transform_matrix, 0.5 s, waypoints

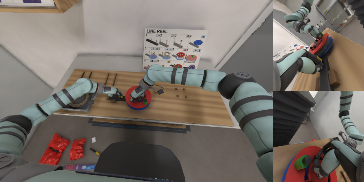R 407 33 72, 0 0 -100, -46 89 0, 4, tips 15 26 90, 15 47 91, 5 37 53. L 443 159 39, 8 -29 -95, -25 92 -30, 0, tips 12 -43 102, 19 -46 105, 4 -40 103. Base. Camera 124 6 588, 56 6 -83, 8 -100 -1
right matrix: -0.890 -0.456 0.000 0.407 -0.456 0.890 -0.002 0.033 0.001 -0.002 -1.000 0.072; gripper: 0.004; thumb: 0.015 0.026 0.090; index: 0.015 0.047 0.091; middle: 0.005 0.037 0.053
left matrix: -0.965 -0.249 0.082 0.443 -0.262 0.922 -0.287 0.159 -0.004 -0.298 -0.955 0.039; gripper: 0.000; thumb: 0.012 -0.043 0.102; index: 0.019 -0.046 0.105; middle: 0.004 -0.040 0.103
base: 0.000 0.000 0.000

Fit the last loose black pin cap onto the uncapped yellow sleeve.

right matrix: -0.890 -0.456 0.022 0.407 -0.456 0.890 -0.001 0.034 -0.019 -0.011 -1.000 0.064; gripper: 0.000; thumb: 0.017 0.044 0.081; index: 0.020 0.030 0.080; middle: 0.005 0.037 0.054
left matrix: -0.965 -0.251 0.073 0.442 -0.261 0.928 -0.266 0.161 -0.001 -0.276 -0.961 0.023; gripper: 0.001; thumb: 0.014 -0.046 0.100; index: 0.017 -0.038 0.102; middle: 0.003 -0.038 0.103
